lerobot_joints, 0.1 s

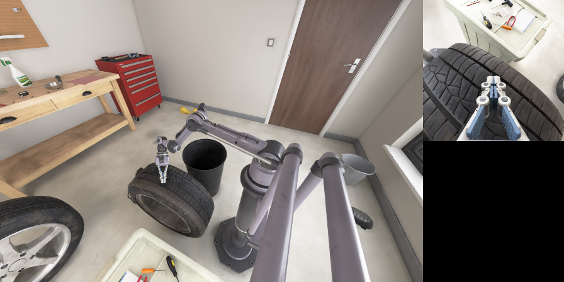R joints 5 83 142 35 111 50, 511 80 672, -31 56 -76, 78 61 14, 0. Camera 36 403 1396, 33 -69 -64, -90 -43 0
{"j1.pos": 5.2, "j2.pos": 82.8, "j3.pos": 141.8, "j4.pos": 34.9, "j5.pos": 111.2, "j6.pos": 50.4, "grip.pos": 0}

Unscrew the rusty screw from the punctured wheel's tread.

{"j1.pos": 4.9, "j2.pos": 83.4, "j3.pos": 142.4, "j4.pos": 32.9, "j5.pos": 110.0, "j6.pos": 50.0, "grip.pos": 0}
